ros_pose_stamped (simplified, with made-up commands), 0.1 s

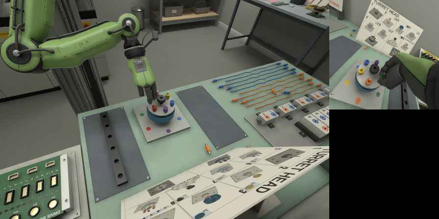R 338 -362 972, 10 4 -99, 35 -94 0, 7, tips 16 35 124, 25 57 126, 7 58 125, -10 43 56. Base. Camera 383 -780 1365, 2 67 -74, 100 3 5
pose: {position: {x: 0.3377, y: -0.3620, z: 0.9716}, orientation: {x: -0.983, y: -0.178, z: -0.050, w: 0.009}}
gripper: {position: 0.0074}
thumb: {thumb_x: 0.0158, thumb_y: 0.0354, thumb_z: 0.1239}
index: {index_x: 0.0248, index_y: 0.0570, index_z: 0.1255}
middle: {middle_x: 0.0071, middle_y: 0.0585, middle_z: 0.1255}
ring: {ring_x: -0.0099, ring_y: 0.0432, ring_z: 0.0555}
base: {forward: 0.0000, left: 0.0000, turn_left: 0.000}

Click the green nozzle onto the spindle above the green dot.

pose: {position: {x: 0.3373, y: -0.3620, z: 0.9653}, orientation: {x: -0.980, y: -0.191, z: -0.050, w: 0.010}}
gripper: {position: 0.0000}
thumb: {thumb_x: 0.0194, thumb_y: 0.0569, thumb_z: 0.1154}
index: {index_x: 0.0213, index_y: 0.0453, index_z: 0.1212}
middle: {middle_x: 0.0060, middle_y: 0.0474, middle_z: 0.1204}
ring: {ring_x: -0.0099, ring_y: 0.0433, ring_z: 0.0554}
